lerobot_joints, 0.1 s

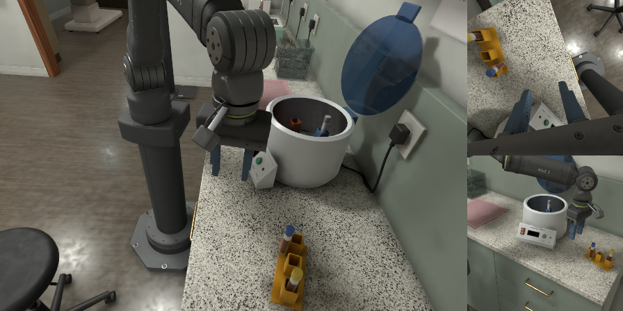R joints -40 33 68 0 79 40, 473 377 200, 0 -1 -100, 0 -100 1, 42. Camera 812 424 526, -76 -10 -65, -17 98 6
{"j1.pos": -39.9, "j2.pos": 33.0, "j3.pos": 68.0, "j4.pos": -0.3, "j5.pos": 79.3, "j6.pos": 40.0, "grip.pos": 39}

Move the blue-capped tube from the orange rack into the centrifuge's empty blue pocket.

{"j1.pos": -42.7, "j2.pos": 39.0, "j3.pos": 61.5, "j4.pos": -0.1, "j5.pos": 79.5, "j6.pos": 42.7, "grip.pos": 39}
